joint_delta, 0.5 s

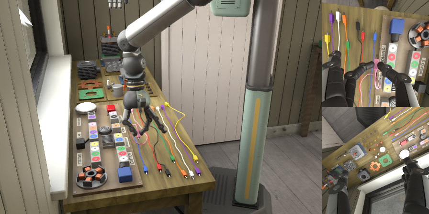R joints 127 -2 -118 79 -69 42 80, 547 40 454, 0 0 -100, 0 100 0, 126, tips 0 -75 145, 23 74 147, 0 74 147, -23 74 147. L joints 51 89 -87 100 -62 -18 -52, 294 611 111, -10 21 -97, 89 47 1, 5, tips 0 13 144, 23 -85 142, 0 -9 145, -23 -85 142. Torso joints 910. Base. Camera -32 1587 686, 22 -88 -43, -97 -24 -1

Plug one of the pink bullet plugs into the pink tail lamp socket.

R500500500501500499500500 L493524515516654710568495t500475486i500500500m500535476r500505503 B500500500
